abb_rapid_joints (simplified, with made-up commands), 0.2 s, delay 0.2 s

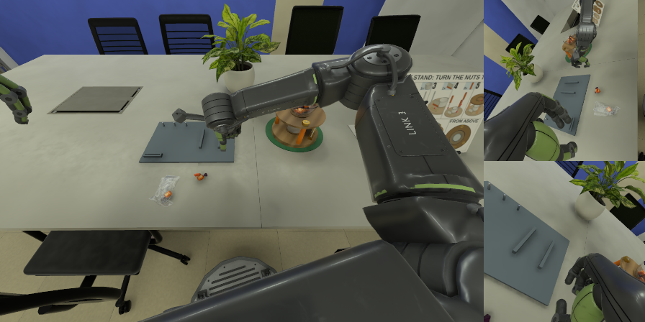R joints 105 24 -107 107 -116 84 -75, 502 -74 110, 0 0 -100, 95 -33 0, 14, tips 18 26 107, 17 68 108, 6 43 74, -10 40 66, -21 39 60. L joints 125 67 -92 90 125 -89 -29, 425 314 339, 0 0 -100, -48 88 0, 29, tips 15 -25 125, 24 -68 125, 7 -69 125, -10 -40 66, -21 -39 59. Torso joints 292. Base. Head -16 50. Camera 96 -19 506, 61 -17 -77, -27 -96 0
T_ROB_R: MoveAbsJ [105.2,24.3,-106.7,107.4,-116.1,84.3,-74.8], v10, fine, tool0;
T_ROB_R: g_MoveTo 14.4;
T_ROB_R: Set_thumb [17.5,26.1,106.6];
T_ROB_R: Set_index [17.1,67.6,107.7];
T_ROB_R: Set_middle [6.2,43.4,74.0];
T_ROB_R: Set_ring [-9.5,39.9,65.6];
T_ROB_R: Set_little [-21.4,39.2,59.7];
T_ROB_L: MoveAbsJ [125.4,67.5,-91.6,90.1,124.8,-89.2,-29.4], v10, fine, tool0;
T_ROB_L: g_MoveTo 28.5;
T_ROB_L: Set_thumb [14.8,-25.0,124.7];
T_ROB_L: Set_index [23.7,-68.4,125.3];
T_ROB_L: Set_middle [6.6,-68.6,124.8];
T_ROB_L: Set_ring [-9.7,-40.1,65.7];
T_ROB_L: Set_little [-21.1,-38.7,59.2];
Set_torso [292.4];
Set_base [0.0,0.0,0.0];
Set_head [-15.6,50.4];

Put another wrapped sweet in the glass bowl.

T_ROB_R: MoveAbsJ [99.4,8.1,-107.6,102.4,-119.5,84.7,-67.2], v400, fine, tool0;
T_ROB_R: Set_thumb [17.5,26.2,106.6];
T_ROB_R: Set_index [17.4,66.8,107.5];
T_ROB_R: Set_middle [6.2,43.5,74.0];
T_ROB_R: Set_ring [-9.5,39.8,65.6];
T_ROB_R: Set_little [-21.2,39.2,59.7];
T_ROB_L: MoveAbsJ [125.5,67.3,-91.5,90.1,124.9,-89.2,-29.2], v10, fine, tool0;
T_ROB_L: g_MoveTo 29.0;
T_ROB_L: Set_thumb [14.7,-25.1,124.7];
T_ROB_L: Set_ring [-9.7,-40.1,65.0];
T_ROB_L: Set_little [-20.5,-39.0,58.4];
